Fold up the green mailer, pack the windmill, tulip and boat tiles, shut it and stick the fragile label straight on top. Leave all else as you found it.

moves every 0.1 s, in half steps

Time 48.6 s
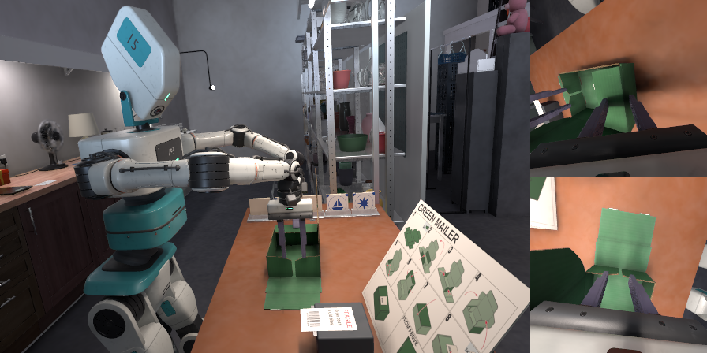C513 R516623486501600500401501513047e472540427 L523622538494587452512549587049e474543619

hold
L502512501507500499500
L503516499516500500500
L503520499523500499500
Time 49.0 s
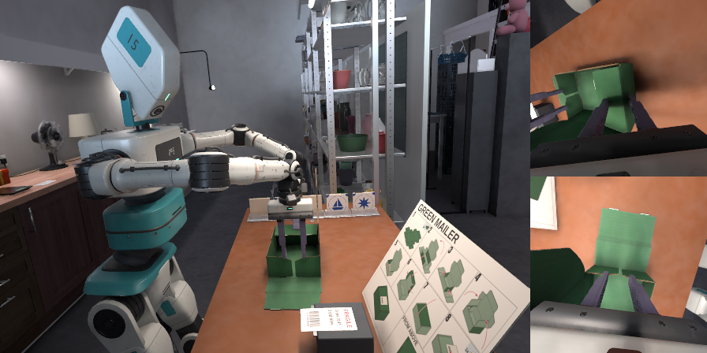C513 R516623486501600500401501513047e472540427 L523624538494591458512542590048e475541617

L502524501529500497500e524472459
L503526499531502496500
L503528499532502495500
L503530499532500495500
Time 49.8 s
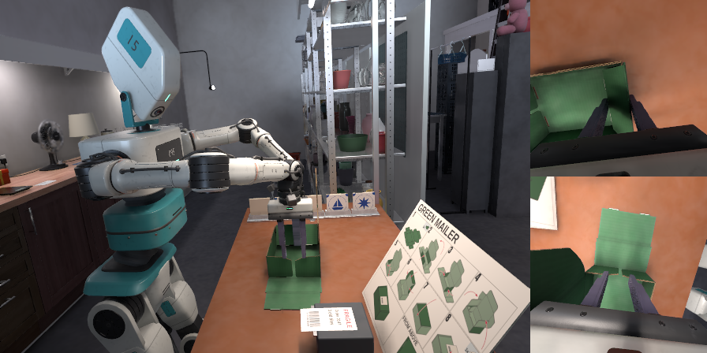C513 R516623486501600500401501513047e472540427 L523635538500600499514501599048e485536595

L503522506505500498479
L503514511
L503504511500500500460
L504500514
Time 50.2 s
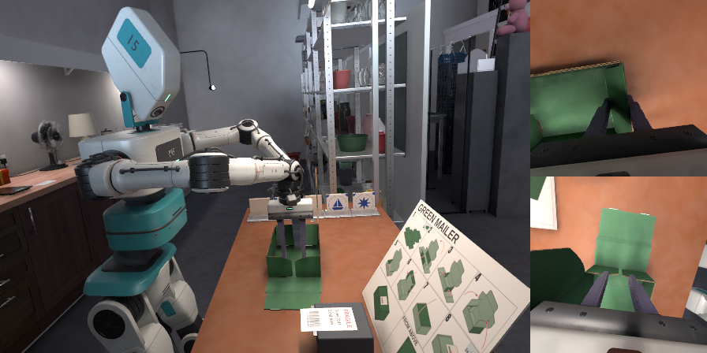C513 R516623486501600500401501513047e472540427 L523638539501600501514499599038e485537594

L505496516
L505494516499500502500
L507492517e495492513
L505494516e497492510
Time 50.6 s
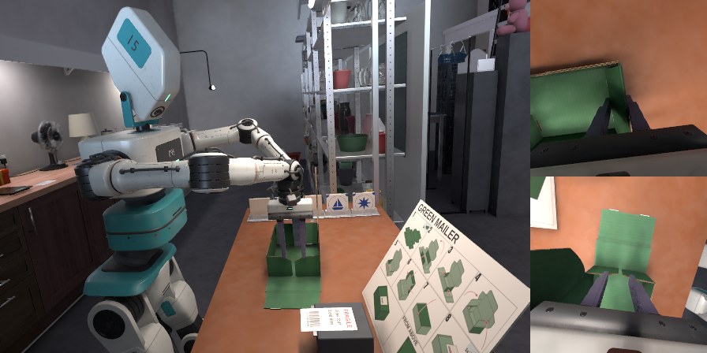C513 R516623486501600500401501513047e472540427 L523637540501600502514498599034e485536594

hold
L505496512
R496532495
hold
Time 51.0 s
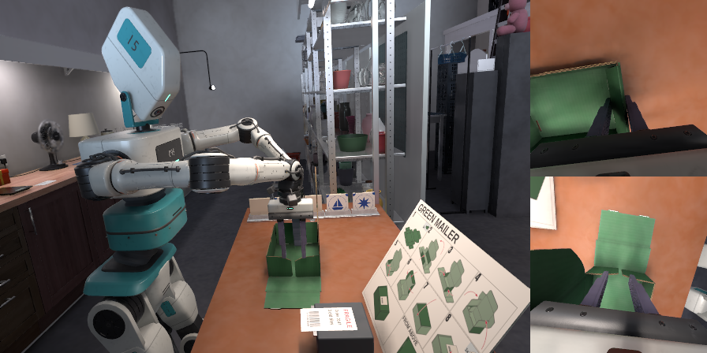C513 R516623486500600500401500513048e472540428 L523637541501600502514498599031e485535594

hold
hold
L505496507
hold
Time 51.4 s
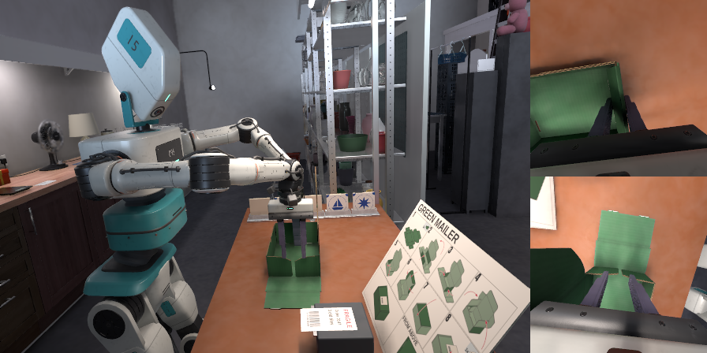C513 R516623486500600500401500513048e472540428 L523637541501600502514498599027e485535594

hold
hold
hold
hold
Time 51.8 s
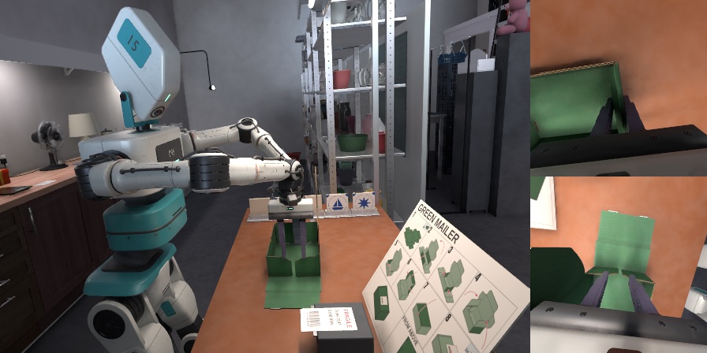C513 R516623486500600500401500513048e472540428 L523637542501600503514497599024e485535594

hold
hold
hold
hold
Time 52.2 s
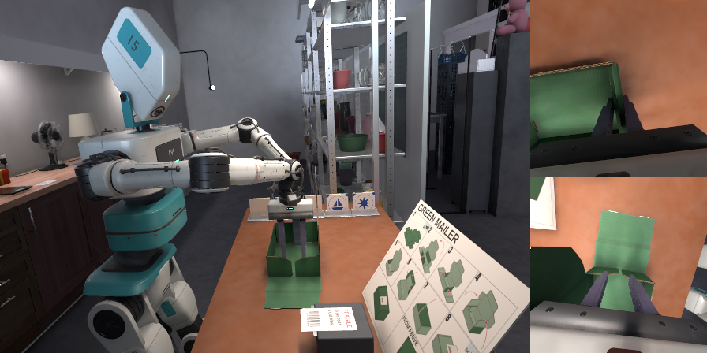C513 R516623486500600500401500513048e472540428 L524637542501600503514497599021e485535595

hold
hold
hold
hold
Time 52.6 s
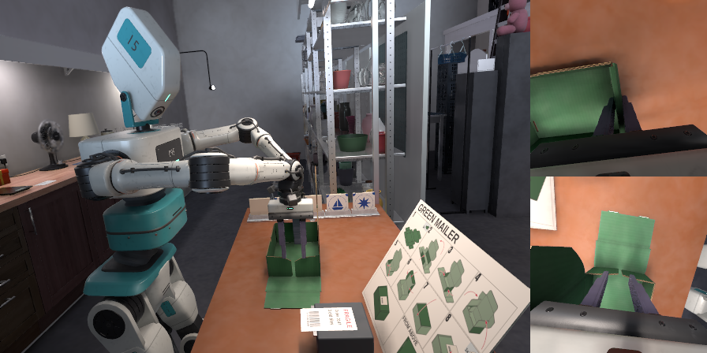C513 R516623486500600500401500513048e472540428 L524637542501600502514497599017e485535595

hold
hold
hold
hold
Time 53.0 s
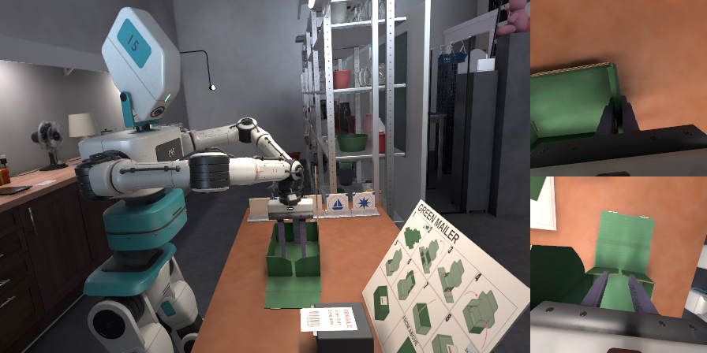C513 R516623486500600500401500513047e472540428 L524637543501600502514498599013e484535595

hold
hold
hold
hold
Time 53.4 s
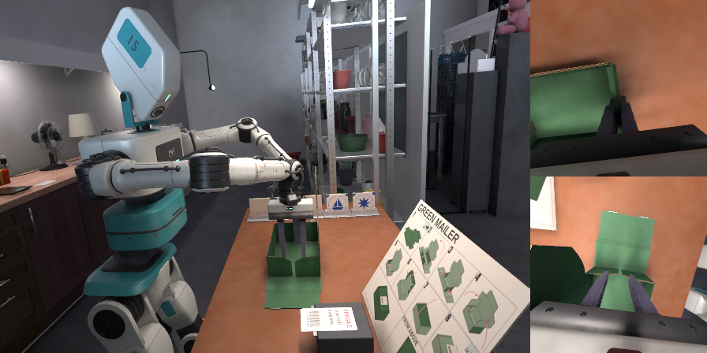C513 R516623486500600500401500513047e472540428 L524637543501600503514497599010e484535595

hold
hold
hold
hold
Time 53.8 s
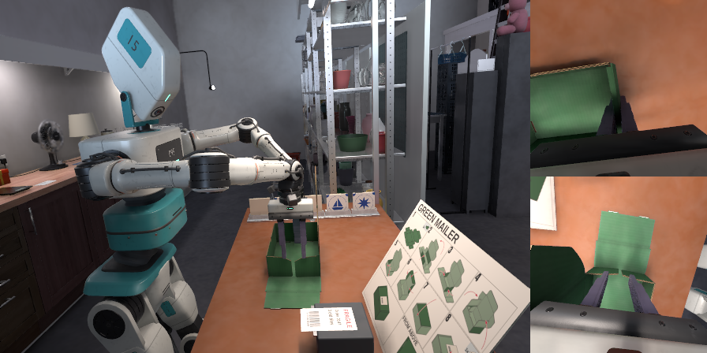C513 R516623486500600500401500513047e472540428 L524637543501600503514496599010e485535595

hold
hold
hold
L502498496
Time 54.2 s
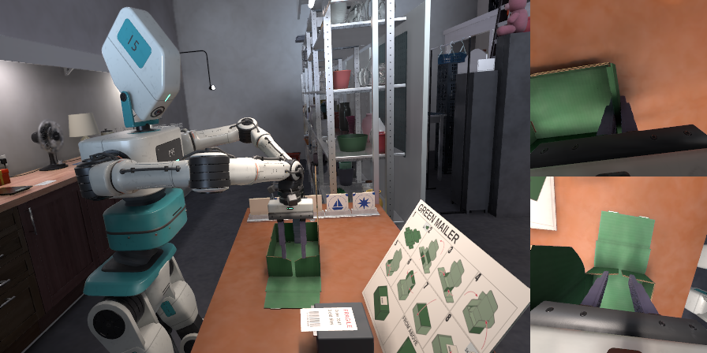C513 R516623486500600500401500513047e472540428 L524637543501600504514496599010e485535595

L502498501
L501498503
hold
hold
R496508500500500500460 L502502501
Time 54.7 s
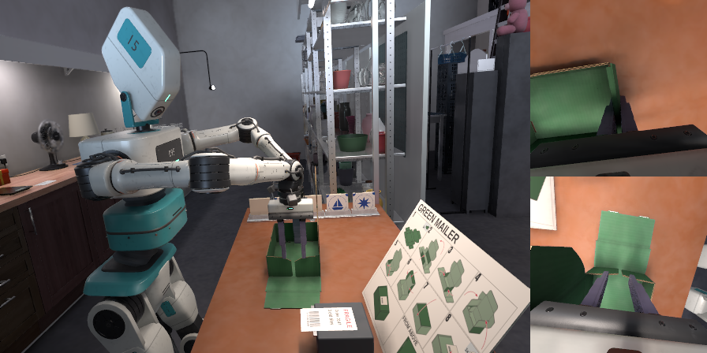C513 R516623486500600500401500513047e472540428 L524637543501600503514497599009e485535595

R492484507499502497460 L502504501
R487464534504512488460 L500504500
R483454561510522481460 L498502499
R485472574517526482480e500480504 L498504499
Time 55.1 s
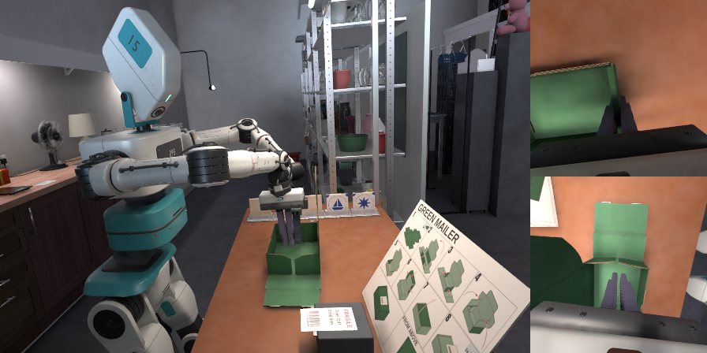C513 R513615495509599504403508524007e471536427 L524637543500600500514500599009e484536597

R492492579521526486500
R496500580524528488500
R496502580526528489500
R494502579526528489500
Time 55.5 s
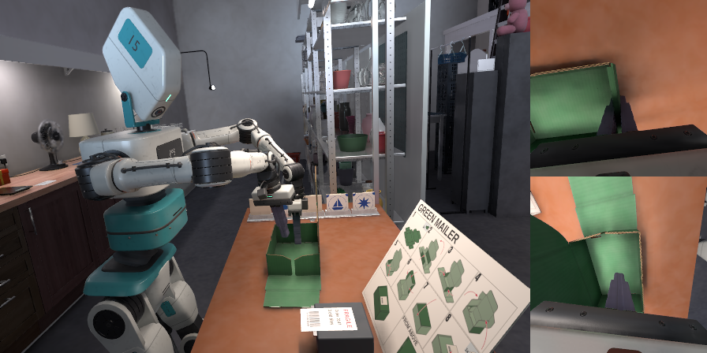C513 R512615512521596519412510546000e472537430 L524638543500600501514499599009e484536597

R494502579524528488500e507508522
R495500577524528488500
R495500577526528489500
R495500577527528487500
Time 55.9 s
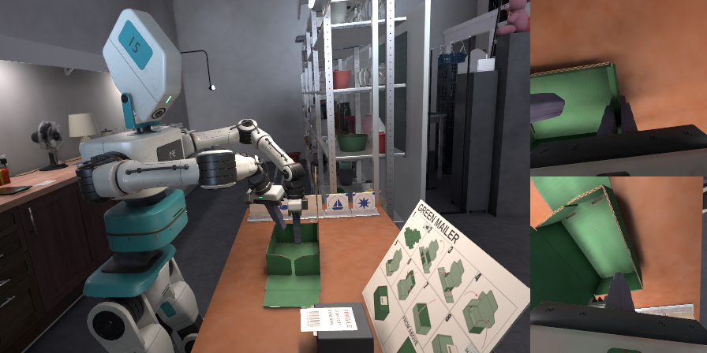C513 R511615527533590529423508563000e474540435 L524638543500600501514499599009e484536597

R496500575524528488500
R496500575524528488500
R496502571524526488500
R497512544515516492500
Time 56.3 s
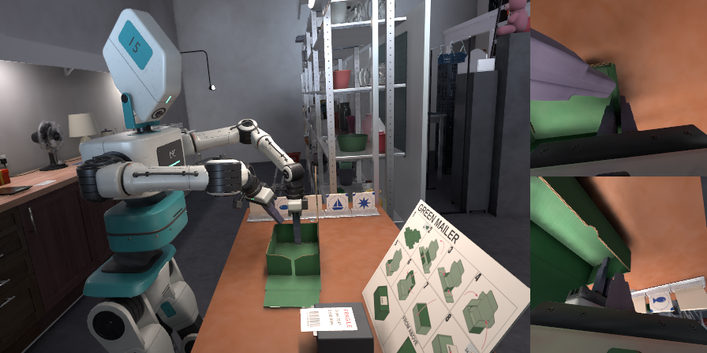C513 R510615544547580537437501578000e476547445 L524638543500600501514499599009e484536597

R500522513
R501526498e499508502
R500530496
R500534496
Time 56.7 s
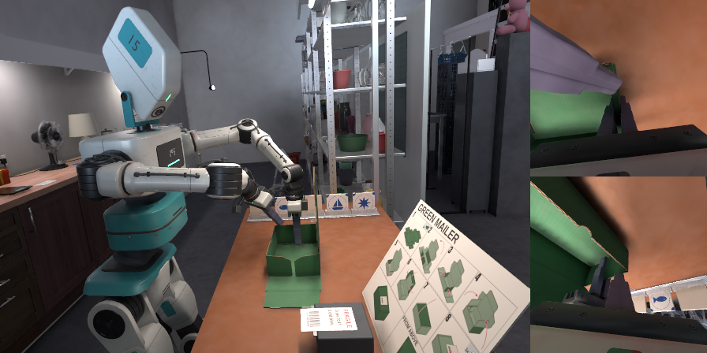C513 R510618546549578538439500579000e476549447 L524639544502600500514500599009e484536597

R500540496
R501542494
R501546494
R501548494
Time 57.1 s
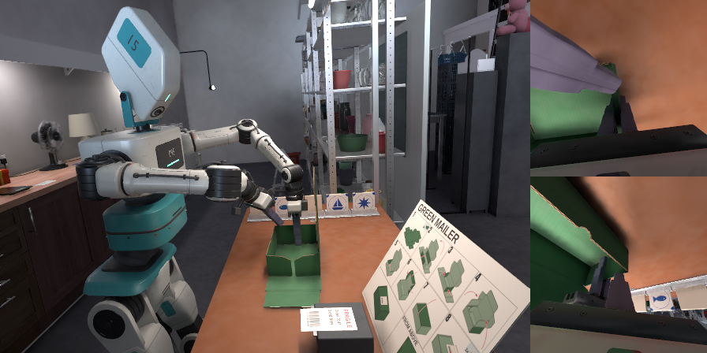C513 R510619546551577539439500579000e475551446 L524639544502600500514500599009e484537598

R501548494494502506500
hold
hold
L497488496503498504508
hold
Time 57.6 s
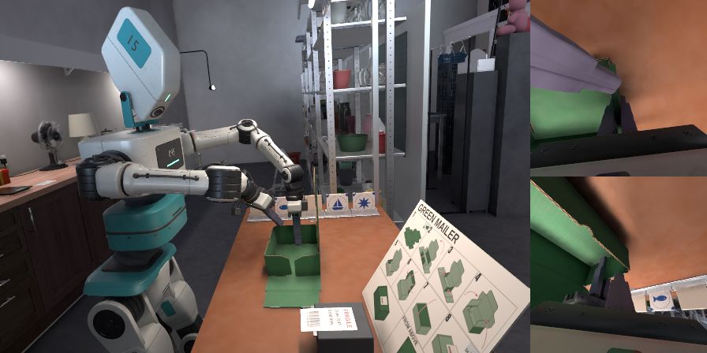C513 R510619546551577539439499580000e475551446 L524639544502600500514500599009e484537597

hold
L497490496
hold
L499490497501500503508
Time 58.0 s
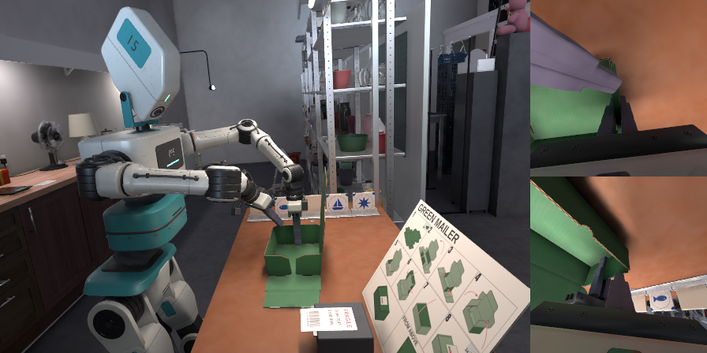C513 R510619546551577539439499580000e475551446 L524639544501600500514500599009e484537597

hold
hold
L500494496
hold
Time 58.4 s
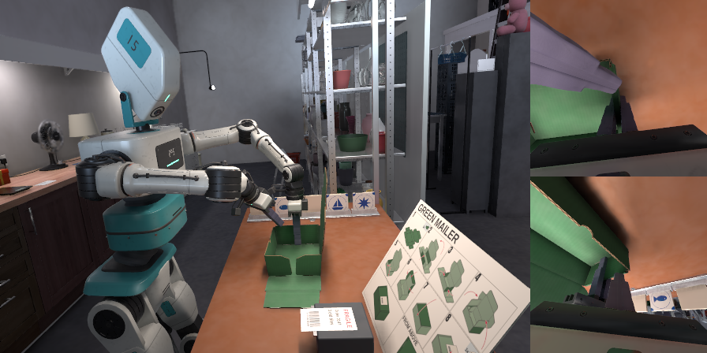C513 R510619546551577539440500580000e475551446 L524639544500600500514500599010e484537597

hold
hold
hold
hold
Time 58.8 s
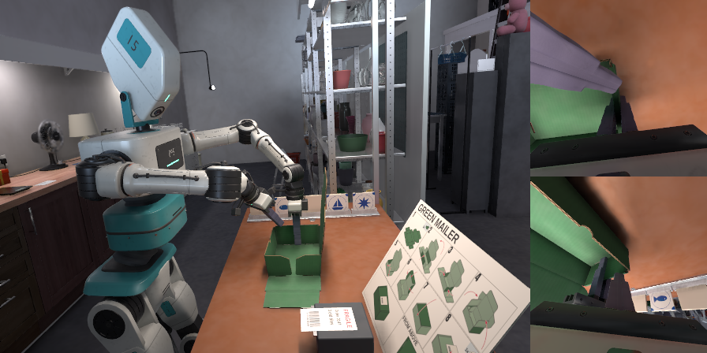C513 R510619546551577539440500580000e475551446 L524639544500600500514500599010e484537597

hold
hold
hold
hold
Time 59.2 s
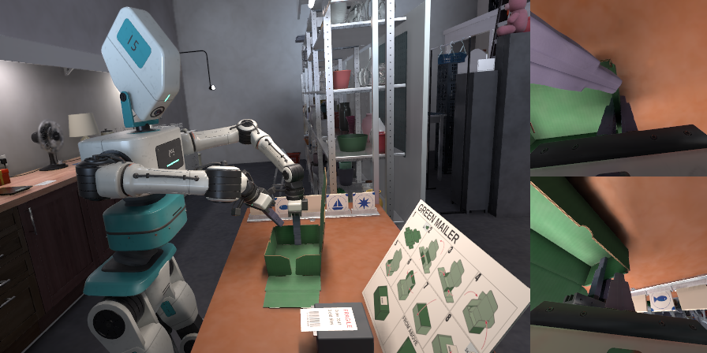C513 R510619546551577539440500580000e475551446 L524639544500600500514500599010e484537597

hold
hold
hold
hold
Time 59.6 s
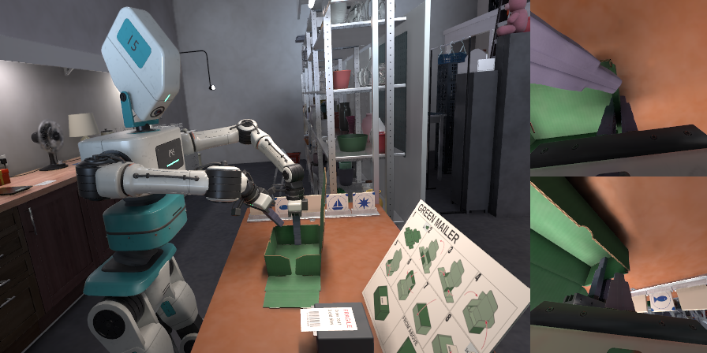C513 R510619546551577539440500580000e475551446 L524639544500600500514499599010e484537597

hold
hold
hold
hold
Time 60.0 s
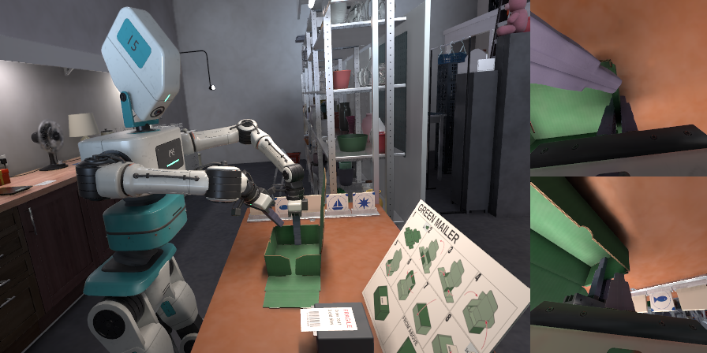C513 R510619546551577539440500580000e475551447 L524639544500600501514499599010e484537597

hold
R499542493502500505500 L502496496
R499542493510500503500 L501500498
R500542491512500502500 L503502499
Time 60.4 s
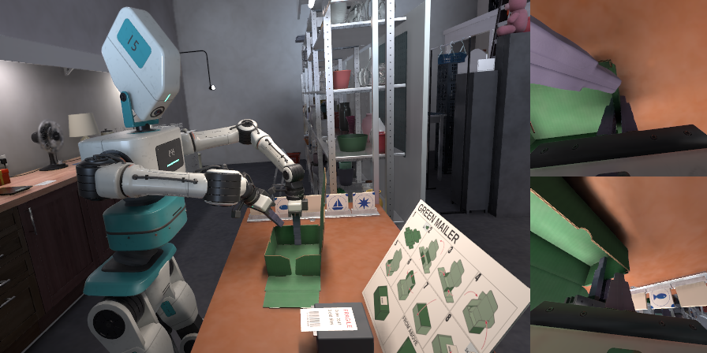C513 R510619546552574543440496580000e475554443 L524639544500600501514499599010e484537597

R498542490512500504500 L503504499500502500500
L503504499
R498542492496500507500
R498542492
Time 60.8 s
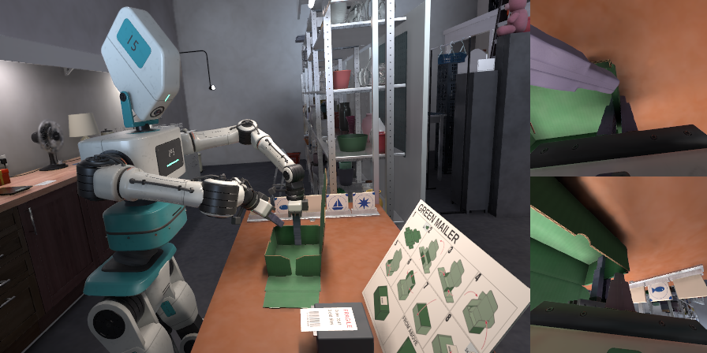C513 R510619546553569550439490579000e473558439 L524639544500600501515499599010e484537597

hold
hold
hold
hold
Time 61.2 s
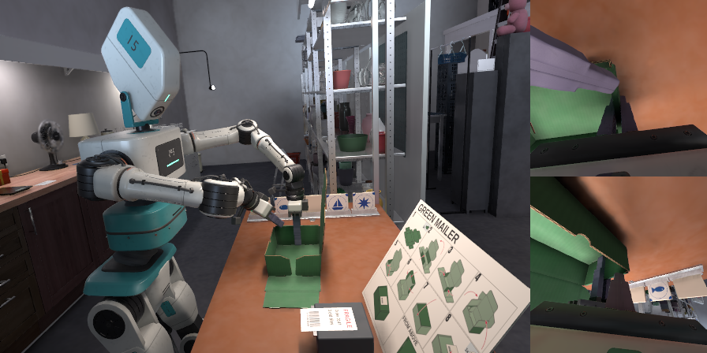C513 R510619546553569550439489579000e473558438 L524639544500600501515499599010e484537597

hold
hold
hold
hold
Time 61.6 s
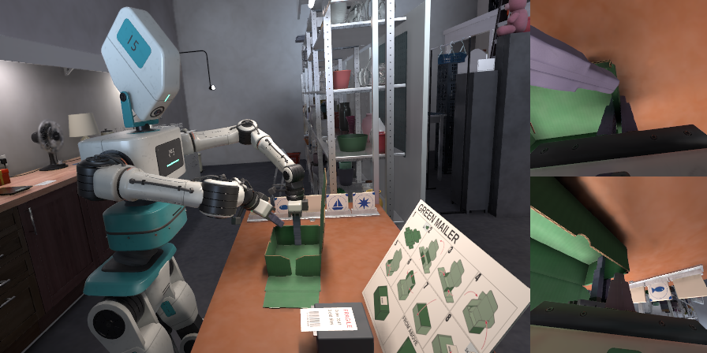C513 R510619546552569550439489579000e473558438 L524639544500600501515499599010e484537597

hold
hold
hold
hold
